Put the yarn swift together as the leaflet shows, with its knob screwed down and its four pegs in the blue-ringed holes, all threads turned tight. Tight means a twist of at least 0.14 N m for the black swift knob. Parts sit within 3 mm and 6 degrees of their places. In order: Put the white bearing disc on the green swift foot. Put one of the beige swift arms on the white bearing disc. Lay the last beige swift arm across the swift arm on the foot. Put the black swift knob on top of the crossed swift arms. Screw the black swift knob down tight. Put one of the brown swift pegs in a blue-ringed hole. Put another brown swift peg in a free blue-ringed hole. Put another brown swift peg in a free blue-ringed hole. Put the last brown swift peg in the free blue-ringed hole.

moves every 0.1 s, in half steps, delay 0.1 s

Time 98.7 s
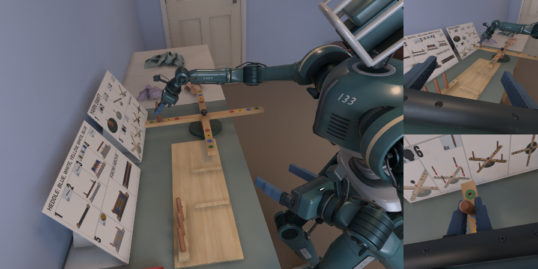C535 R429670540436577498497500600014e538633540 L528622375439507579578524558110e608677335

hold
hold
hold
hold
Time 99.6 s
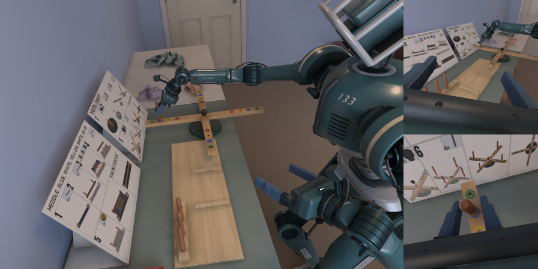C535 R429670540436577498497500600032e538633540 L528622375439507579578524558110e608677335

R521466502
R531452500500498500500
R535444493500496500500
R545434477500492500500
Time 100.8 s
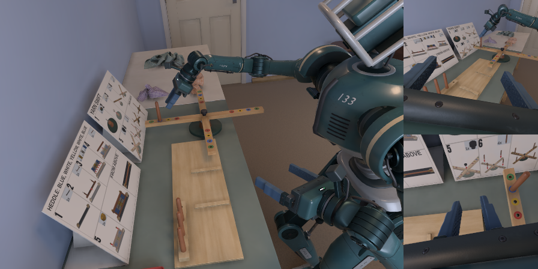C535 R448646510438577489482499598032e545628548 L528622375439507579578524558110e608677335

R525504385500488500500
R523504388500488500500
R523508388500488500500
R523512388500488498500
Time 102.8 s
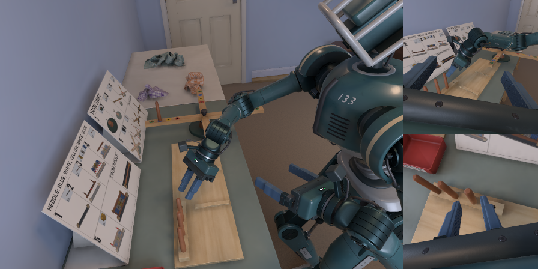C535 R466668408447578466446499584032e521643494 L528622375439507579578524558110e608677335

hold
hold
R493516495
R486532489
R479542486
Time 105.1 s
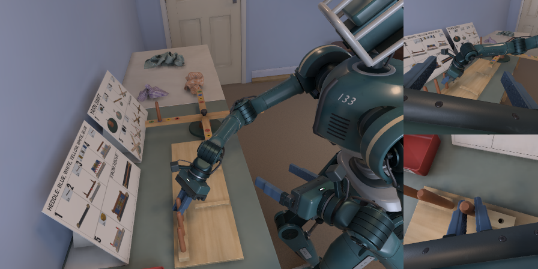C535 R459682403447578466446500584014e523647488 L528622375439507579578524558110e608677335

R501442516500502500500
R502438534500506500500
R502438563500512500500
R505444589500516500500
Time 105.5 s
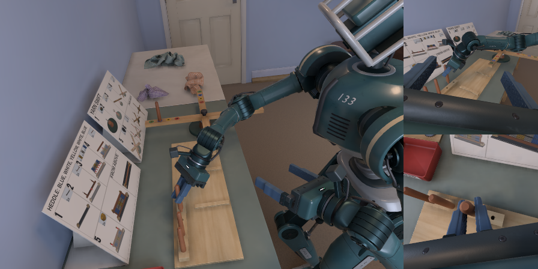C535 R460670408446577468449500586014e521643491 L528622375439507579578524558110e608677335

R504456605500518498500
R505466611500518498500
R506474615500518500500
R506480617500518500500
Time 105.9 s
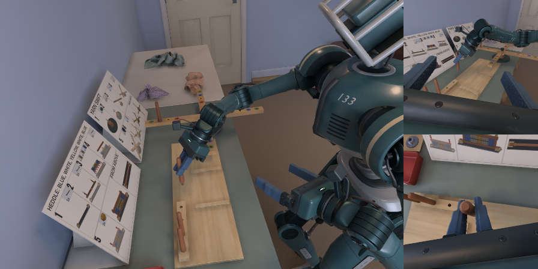C535 R461662426443577473458500591014e522641506 L528622375439507579578524558110e608677335

R504484617500518500500
R504484617502518500500
R506486615502518498500e538480580
R506486617500518498500
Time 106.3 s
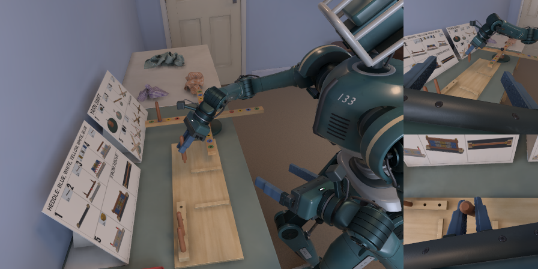C535 R462658451439577481470500595014e529639524 L528622375439507579578524558110e608677335

R506488617500518500500
R506490617500518500500
R506490617500518500500
R506490617500518500500
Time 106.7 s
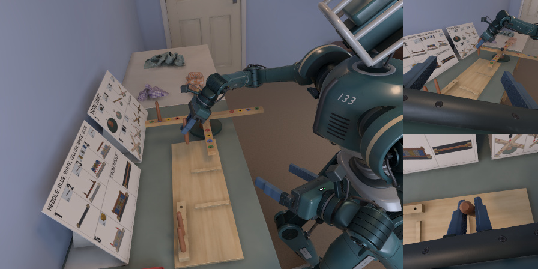C535 R464655475437577489483500599014e539635540 L528622375439507579578524558110e608677335

R506492617502518500500
R506494617502518500500
R506496617500518500500
R506496617500518500500
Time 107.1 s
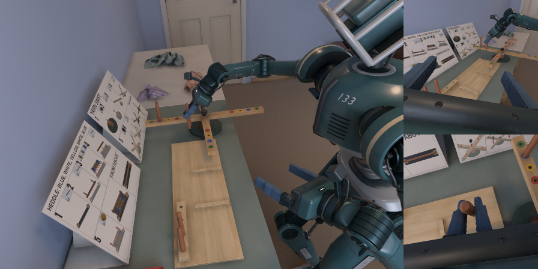C535 R466653503436577498497500600014e552630552 L528622375439507579578524558110e608677335

R506498617500518500500
R506500619500518500500
R508502619500518500500
R508502619500518500500
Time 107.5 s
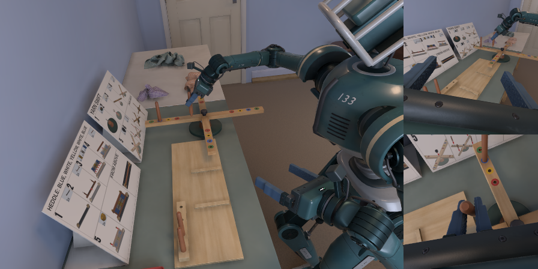C535 R467652524436577505508500600014e565623560 L528622375439507579578524558110e608677335

R508502617500518500500
R506504617500518500500
R506506617502518500500
R506508617502518500500
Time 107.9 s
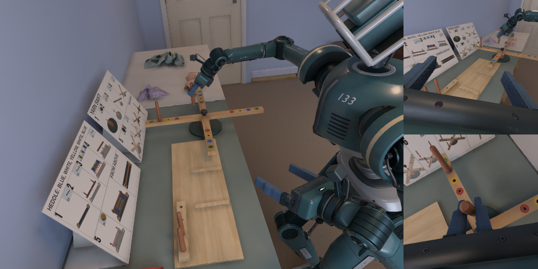C535 R469653552438577514523500597014e575615564 L528622375439507579578524558110e608677335

R508510617500518500500
R508514617500518500500
R507522611500516500500
R507526599500514500500
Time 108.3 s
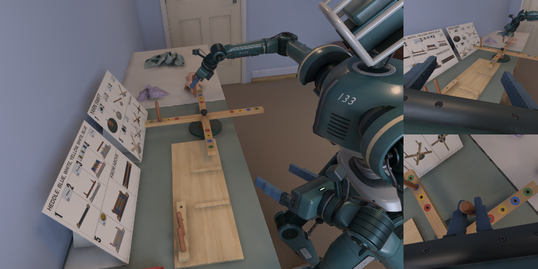C535 R471655576440577522535500594014e579612565 L528622375439507579578524558110e608677335

R505530570502510500500
R504530542502506500500
R501518518
hold
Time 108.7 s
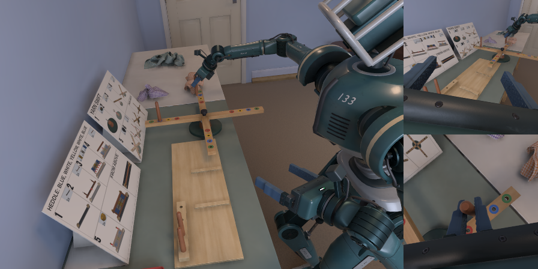C535 R472661589442577526541500591014e578613565 L528622375439507579578524558110e608677335

hold
hold
R505504515
R512506530
R516508540
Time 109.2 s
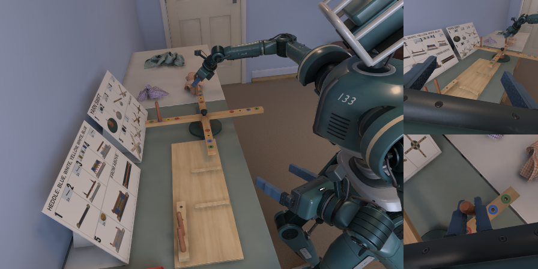C535 R472662590442577526541500591014e578613565 L528622375439507579578524558110e608677335

R516506540
R512508530
R508510519
R504514509
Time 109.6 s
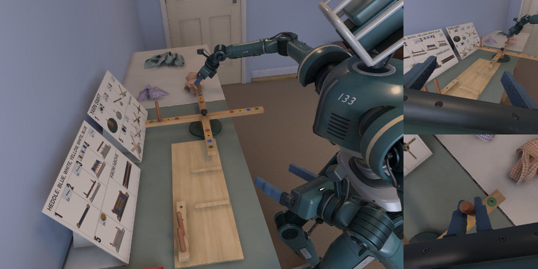C535 R475663597442577526541500591014e580611565 L528622375439507579578524558110e608677335

R501516506
R500514498
R501512494
R500510498
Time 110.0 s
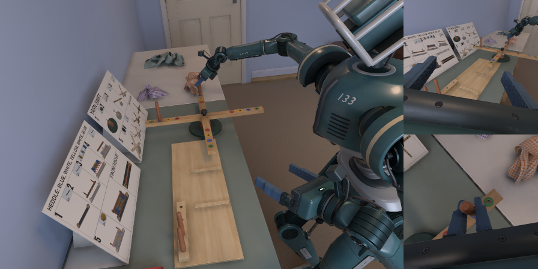C535 R476666599442577526541500591014e579612565 L528622375439507579578524558110e608677335

R500510502
R500510502498500500500
R500508500
R500508498
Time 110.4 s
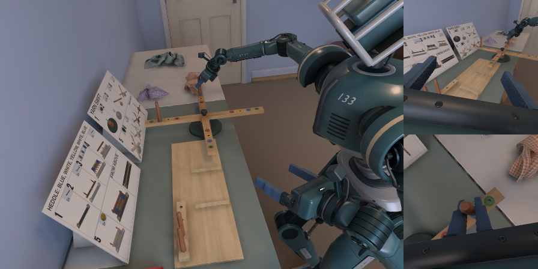C535 R476668599442577526541500591014e579612565 L528622375439507579578524558110e608677335

R500506500
hold
hold
hold
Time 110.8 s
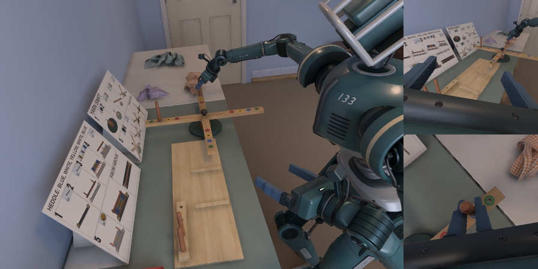C535 R476669599442577526541500591014e579613565 L528622375439507579578524558110e608677335

R500500500500500500518
hold
hold
hold
hold
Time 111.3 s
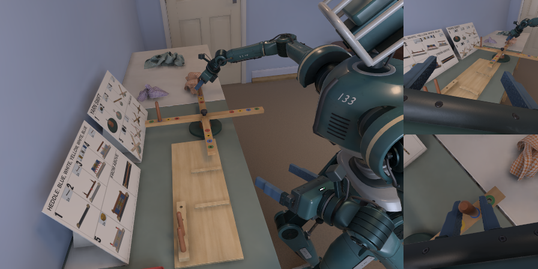C535 R476669599442577526541500591032e579613565 L528622375439507579578524558110e608677335

hold
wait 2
R509484496
R519466490
R528450485500498500500
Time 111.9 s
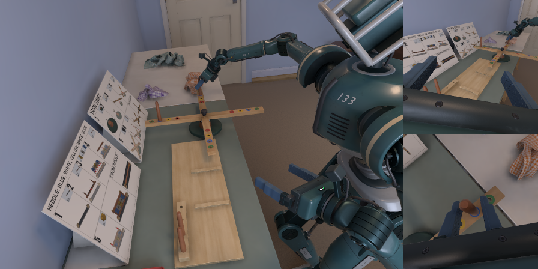C535 R477667599442577526541500591032e580612565 L527622375439507579578524558110e608677335

R530444476500496500500e539460503
R532436455500492500500
R530434431500486498500
R522442410500484498500
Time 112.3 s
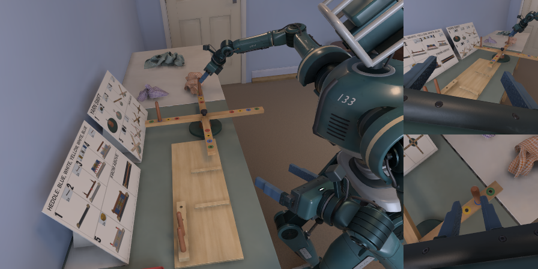C535 R483655591441577524537500593032e588603565 L528622375439507579578524558110e608677334

R513456396500482498500
R505472387500482498500
R498480382500482498500
R492490383500482498500
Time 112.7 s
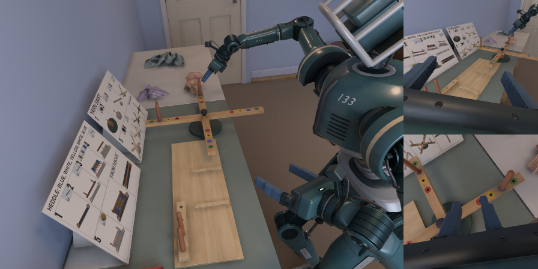C535 R486647569439578516525499597032e594596564 L528622375439507579578524558110e608677334

R490494384500482498500
R488498382500482498500
R488498384500482498500
R488500384500482498500
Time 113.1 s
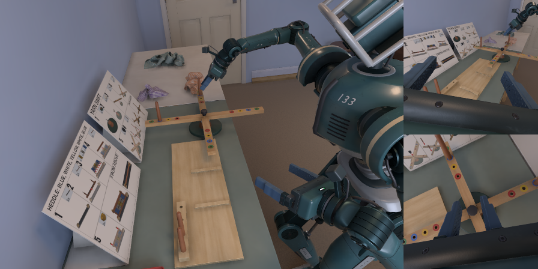C535 R483645545438578509513499599032e589600565 L528622375439507579578524558110e608677334

R490500384500484500500
R490502382500484500500
R488502382500482500500e421576479
R488504384500482498500e417568471
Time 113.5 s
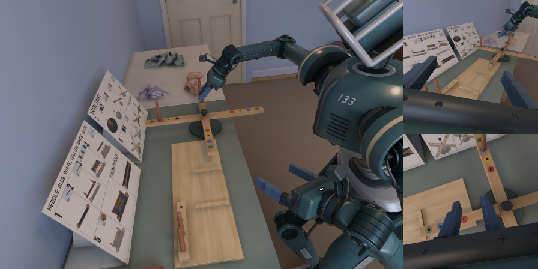C535 R481646521438579502501499600032e576614564 L528622375439507579578524558110e608677334

R490504384500482498500
R490506384500482498500
R488508382500482500500
R488508384500484500500
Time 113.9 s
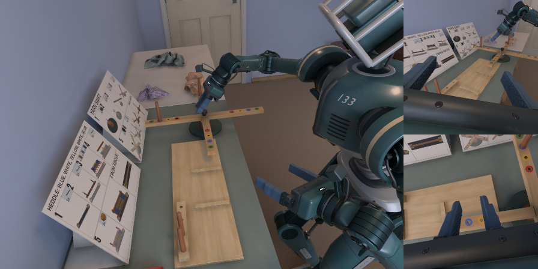C535 R478647496440580494488499599032e558628556 L528622375439507579578524558110e608677334

R490510384500484498500
R490512384500482498500
R490512386500482500500
R490512386500482500500
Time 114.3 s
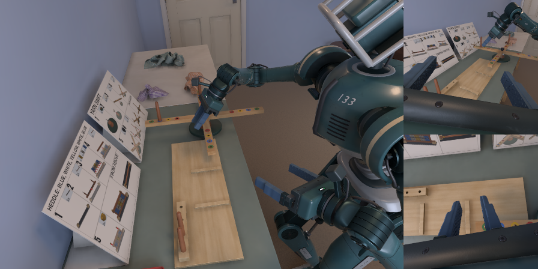C535 R476649475442580487477499597032e541636542 L528622375439507579578524558110e608677334

R492514383500482498500
R492516383500484498500
R490518386500484500500
R490518386498482500500
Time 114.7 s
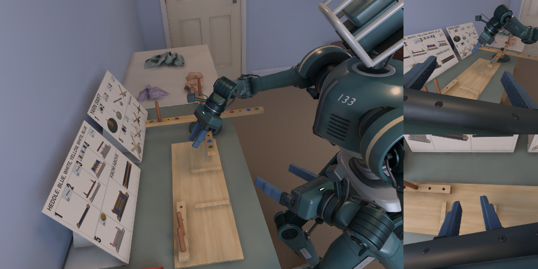C535 R473652448445581480464499593032e529639525 L528622375439507579578524558110e608677334

R490518386498482500500
R490520386500482498500
R490522386500482498500
R490524386500484500500
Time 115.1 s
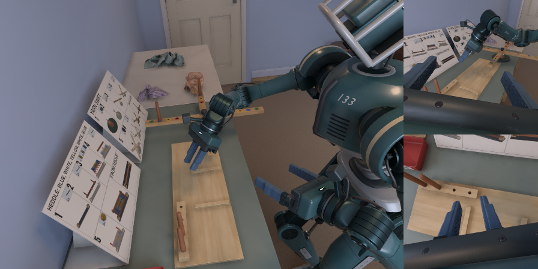C535 R471657424449582473453499588032e522640507 L528622375439507579578524558110e608677334

R491528390500484500500
R488532396498484500500
R486534407498486500500
R489536433498490500500
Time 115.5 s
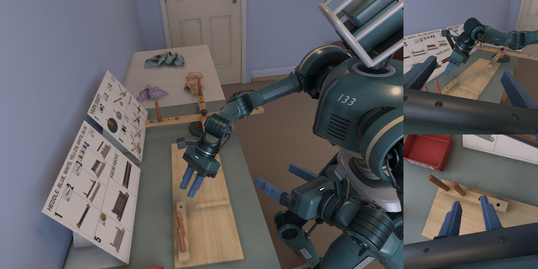C535 R469663401453582467443499582032e519640489 L528622375439507579578524558110e608677334

R490530459498494500500
R493520483
hold
hold
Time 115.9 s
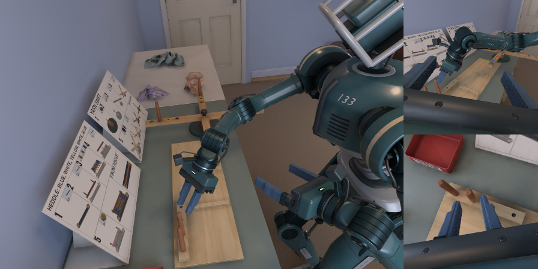C535 R467668394454582465440500580032e520640480 L528622375439507579578524558110e608677334

R500500500
R498502500
R493516495
R488532490
R485542487
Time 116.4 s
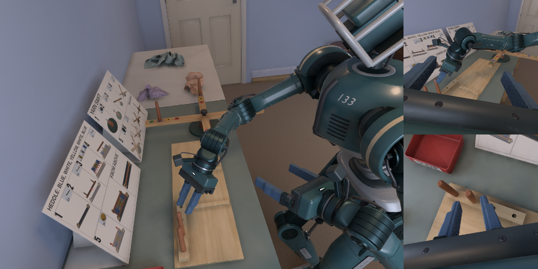C535 R466669393454581465440500580032e520641480 L528622375439507579578524558110e607677334

R483544485
R481542487
R483536487
R488526490500500500500
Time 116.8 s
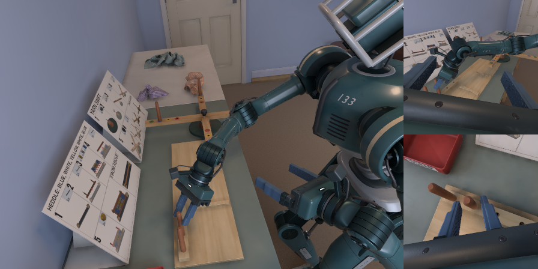C535 R463678390454582465440500580032e522643476 L528622375439507579578524558110e607677334

R493518493
hold
R498504500
hold
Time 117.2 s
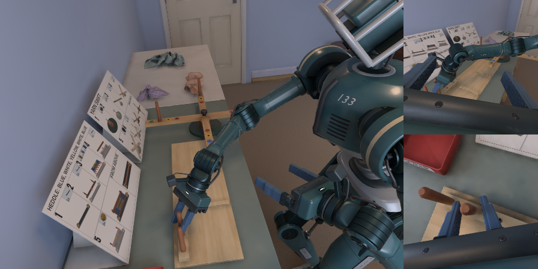C535 R461682389454582465440500580032e522643474 L528622375439507579578524558110e607677334

R500500500500500500468
hold
hold
hold
hold
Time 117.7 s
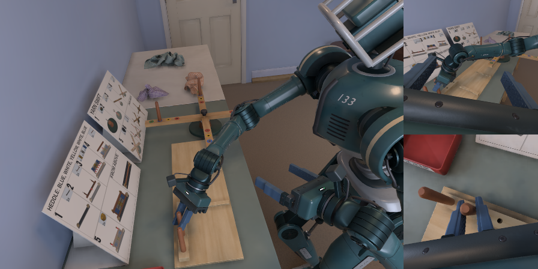C535 R461682389454582465440500580017e522644474 L528622375439507579578524558110e607677334

hold
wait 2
R500482500
R500460502
R502440510500502500500
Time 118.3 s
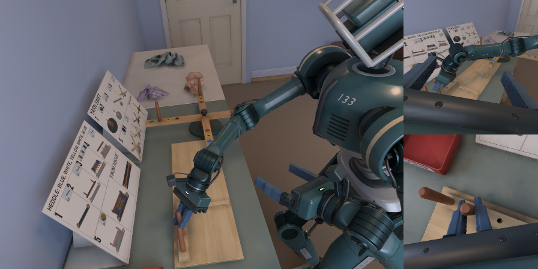C535 R461681389454582465440500580014e522643474 L528622375439507579578524558110e607677334

R506434523500504500500
R514438552500508500500
R522448581500510500500
R527466601500512498500
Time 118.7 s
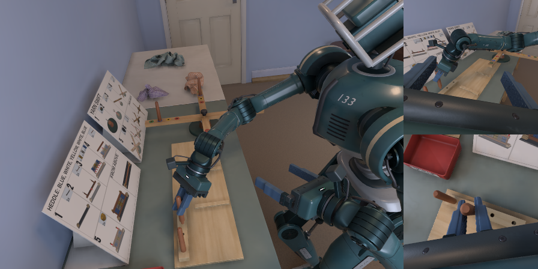C535 R462668394452581467442500582014e519639479 L528622375439507579578524558110e608677334

R529480608500512498500
R529488610500510500500
R529488610500510500500
R532490612502512498500e528510592
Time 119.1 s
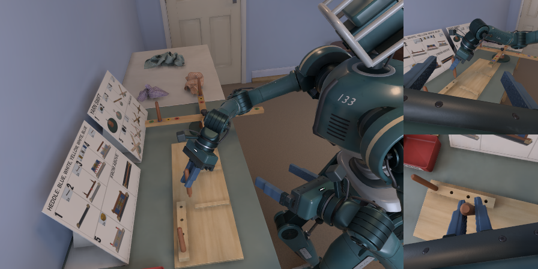C535 R468662416450581470449500586014e521641499 L528622375439507579578524558110e608677334

R532490612502512498500e534508591
R532490612500512500500
R530490612500512500500
R529490610500510500500
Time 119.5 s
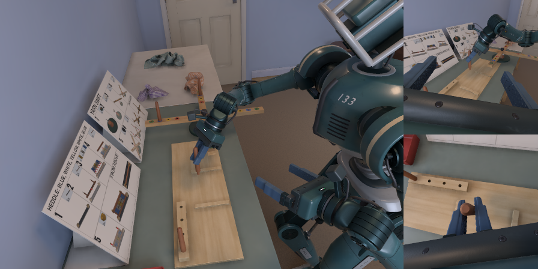C535 R475660439447581474456500590014e528643519 L528622375439507579578524558110e608677335

R529490610500510500500
R529490610500512500500
R529490610500512498500
R529498607502510498500
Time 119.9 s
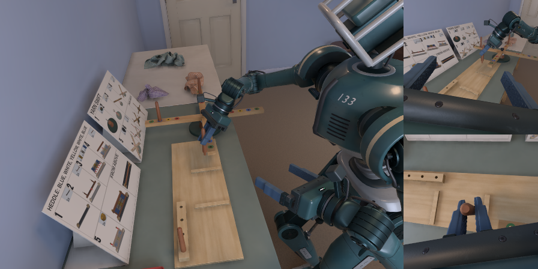C535 R482657462445580478463500593014e540640538 L528622375439507579578524558110e608677335

R526508595502510500500
R519522568500508500500
R511528537
R503520516500502500500
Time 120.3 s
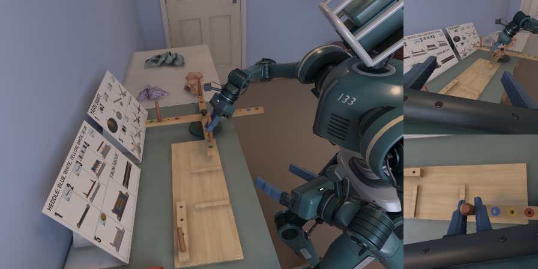C535 R487658481444581482470500595014e555634553 L528622375439507579578524558110e608677335

R501508504
hold
hold
R494504520
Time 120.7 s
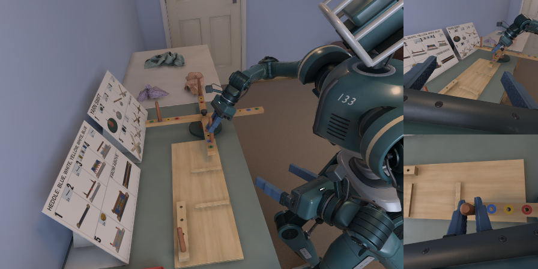C535 R488661483443581483471500596014e558633554 L528622375439507579578524558110e608677335

R489508537
R488510543
R489512539
R492514524
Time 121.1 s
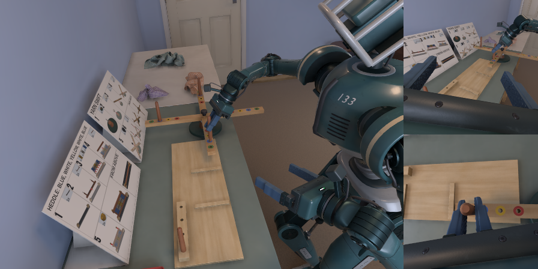C535 R486662489443581483471500596014e562630557 L528622375439507579578524558110e608677335

R498514509
R500516500
R502518498
R500514500
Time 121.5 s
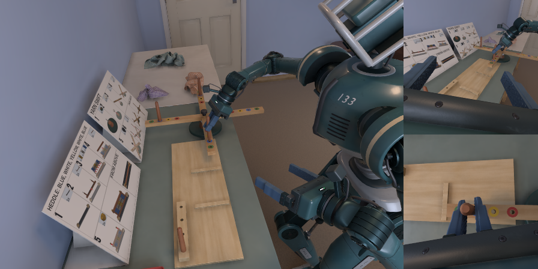C535 R485665492443581483471500596014e564629558 L528622375439507579578524558110e608677335

R501510504
R500510502
R500510498
R500510498
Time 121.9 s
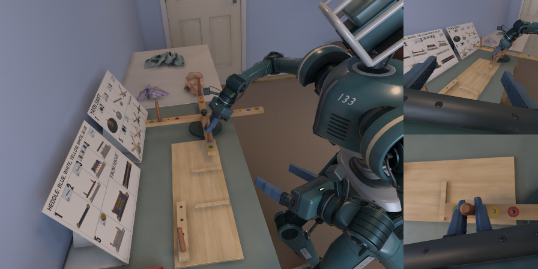C535 R485668492443581483471500596014e565630559 L528622375439507579578524558110e608677335

R500508500
R500508500
hold
hold
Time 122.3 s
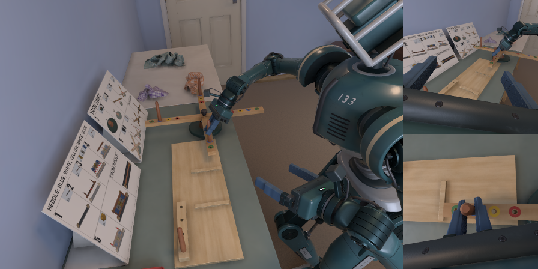C535 R485669492443581483471500596014e565630558 L528622375439507579578524558110e608677335

hold
R500502500500500500518
hold
hold
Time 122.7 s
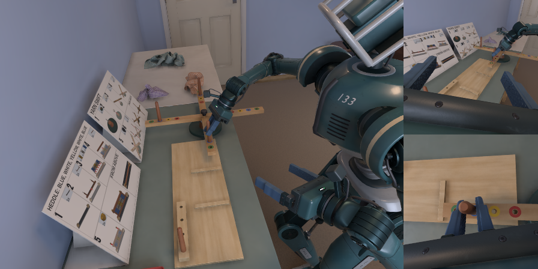C535 R485670492443581483471500596017e565631558 L528622375439507579578524558110e608677335

hold
hold
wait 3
R509484502
R517466505
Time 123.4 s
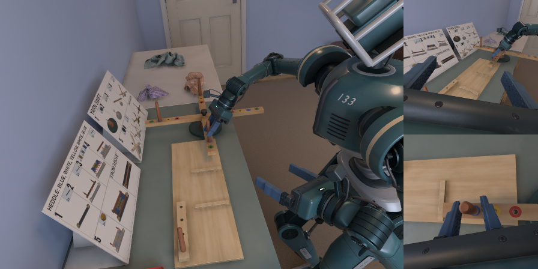C535 R485670492443581483471500596032e565631558 L528622375439507579578524558110e608677335

R525450505500498500500
R529442503
R536430487500494500500
R541422468500492500504
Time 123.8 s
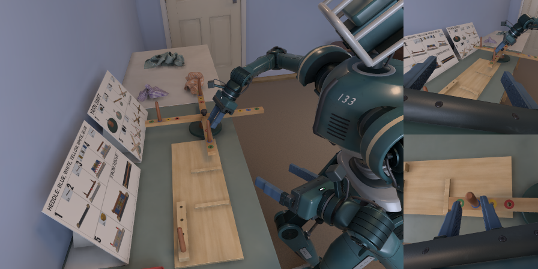C535 R491659493443581482470500595032e568625561 L528622375439507579578524558110e608677335

R535432438500490498500
R524450412500490498500e409538450
R510472394502488500497e389548432
R503486389502488500500e388542416
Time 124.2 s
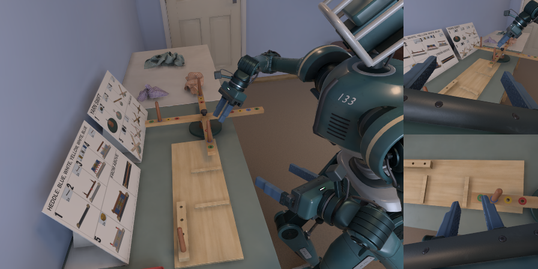C535 R497646478445581478463500593036e558627556 L528622375439507579578524558110e608677335

R497496389500490500500
R493498387500490500500
R490504386500490500500
R487506388500490500500
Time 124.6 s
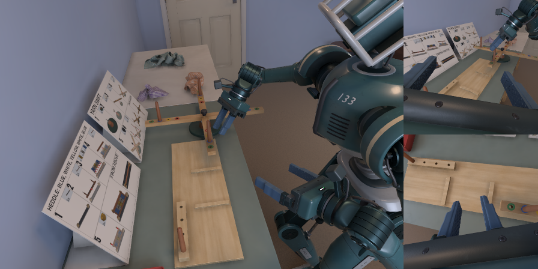C535 R496645455448581474456500590033e537635537 L528622375439507579578524558110e608677335

R481510390500490500500
R477512390500490500500
R473514393498490500500
R469518394498490500500
